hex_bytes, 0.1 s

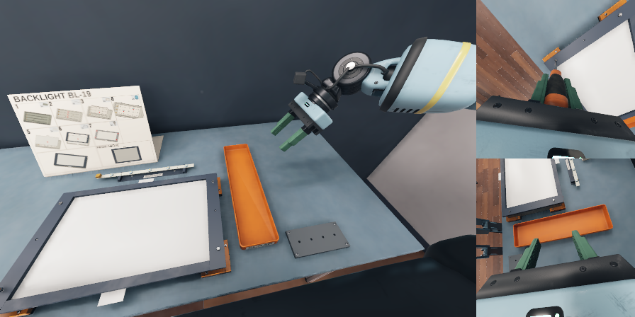R 119 276 360, -63 77 -11, -18 -1 98, 62. L -507 295 38, 1 100 1, 62 -1 78, 29. Base. Head -10 45. Camera 491, 0 70 71, 100 0 0

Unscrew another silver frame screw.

8008008008008008006E98018058008067FB542FFF800800800800800
